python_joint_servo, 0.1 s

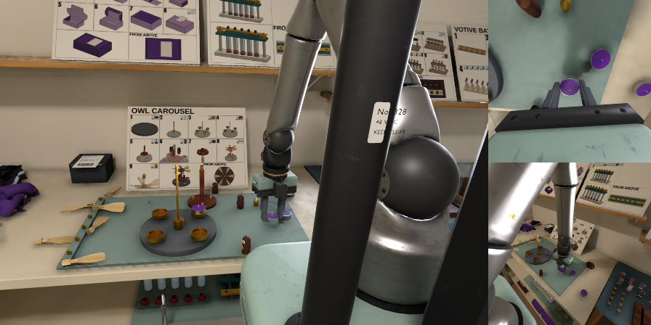R joints -9 36 4 130 -9 14 10, 411 78 851, 0 0 -100, 18 -98 0, 37. Torso joints 580. Camera -304 291 1295, 92 -17 -36, -16 -99 4
arm.servo_j([-0.153, 0.633, 0.062, 2.264, -0.159, 0.249, 0.180])
arm.gripper.move(0.037)
torso.move(0.580)

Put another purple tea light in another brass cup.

arm.servo_j([-0.171, 0.629, 0.061, 2.267, -0.158, 0.249, 0.188])
arm.gripper.move(0.031)
